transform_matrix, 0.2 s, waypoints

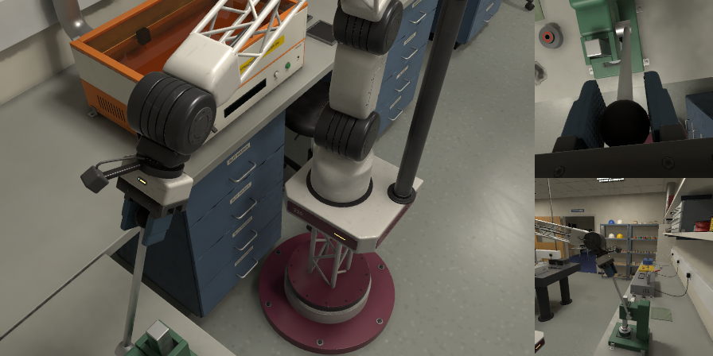R 812 90 1335, 48 0 -88, 0 -100 0, 36. Camera 1088 545 1984, -53 -42 -73, -62 78 0
matrix: 0.877 -0.004 0.481 0.812 -0.005 -1.000 0.000 0.090 0.481 -0.002 -0.877 1.335; gripper: 0.036

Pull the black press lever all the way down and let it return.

matrix: 0.886 0.004 0.464 0.761 0.004 -1.000 0.001 0.089 0.464 0.001 -0.886 1.307; gripper: 0.000
